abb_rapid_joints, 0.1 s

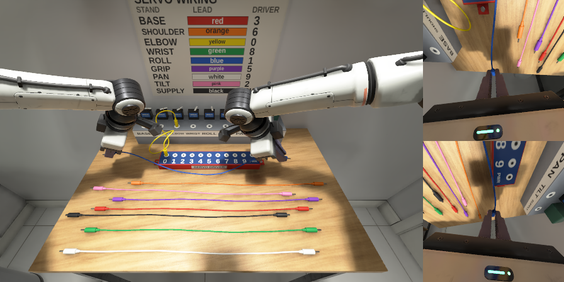R joints 102 16 -119 91 82 -98 -6, 497 -214 885, 14 -60 -79, 96 -11 26, 10. L joints 105 34 -120 97 76 -92 -22, 512 317 887, 14 54 -83, -98 -5 -19, 11. Torso joints 334. Base. Head 0 46. Camera 151 0 1304, 70 0 -72, 0 -100 0
T_ROB_R: MoveAbsJ [102.1,16.1,-118.5,91.4,82.2,-97.7,-5.6], vmax, fine, tool0;
T_ROB_R: g_MoveTo 10.3;
T_ROB_L: MoveAbsJ [104.6,34.1,-120.4,96.7,76.3,-91.6,-22.0], vmax, fine, tool0;
T_ROB_L: g_MoveTo 10.7;
Set_torso [333.7];
Set_base [0.0,0.0,0.0];
Set_head [0.0,45.7];

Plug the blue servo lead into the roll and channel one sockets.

T_ROB_R: MoveAbsJ [104.6,18.7,-116.6,96.7,79.1,-95.5,2.0], vmax, fine, tool0;
T_ROB_R: g_MoveTo 0.0;
T_ROB_L: MoveAbsJ [107.2,40.6,-117.7,102.2,75.2,-88.1,-18.5], vmax, fine, tool0;
T_ROB_L: g_MoveTo 0.1;
